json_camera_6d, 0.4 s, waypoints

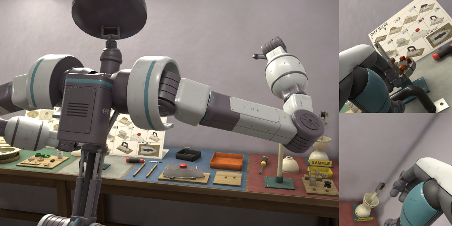R 562 -137 1666, 27 86 43, 68 -49 55, 46, tips 22 25 153, 34 91 155, 9 91 154. L -415 229 1839, 7 77 63, -16 63 -76, 27, tips 22 -35 153, 33 -82 154, 9 -83 154. Base. Camera 677, 0 -98 -20
{"right": {"position": [0.562, -0.137, 1.666], "rotation": [-0.684, -0.141, 0.716, 0.676, -0.492, 0.549], "gripper": 0.046, "thumb": [0.022, 0.025, 0.153], "index": [0.034, 0.091, 0.155], "middle": [0.009, 0.091, 0.154]}, "left": {"position": [-0.415, 0.229, 1.839], "rotation": [0.985, 0.046, -0.169, -0.159, 0.632, -0.759], "gripper": 0.027, "thumb": [0.022, -0.035, 0.153], "index": [0.033, -0.082, 0.154], "middle": [0.009, -0.083, 0.154]}, "base": [0.000, 0.000, 0.000]}

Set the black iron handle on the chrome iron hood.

{"right": {"position": [0.562, -0.137, 1.666], "rotation": [-0.684, -0.141, 0.716, 0.676, -0.492, 0.549], "gripper": 0.046, "thumb": [0.022, 0.025, 0.153], "index": [0.034, 0.091, 0.154], "middle": [0.009, 0.091, 0.154]}, "left": {"position": [-0.415, 0.237, 1.846], "rotation": [0.985, 0.045, -0.169, -0.159, 0.633, -0.758], "gripper": 0.030, "thumb": [0.022, -0.032, 0.153], "index": [0.033, -0.083, 0.154], "middle": [0.009, -0.083, 0.155]}, "base": [0.000, 0.000, 0.000]}
